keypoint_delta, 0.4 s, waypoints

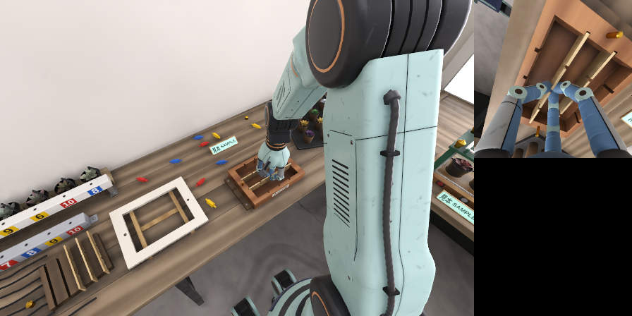R 111 620 426, 0 100 -3, -54 3 84, 0, tips 0 -10 146, 6 3 146, -5 4 146. Base. Camera 657, 0 78 63, 100 0 0

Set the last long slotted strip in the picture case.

R500503500511499484489500518t500519488i476486481m522486481 B500500500
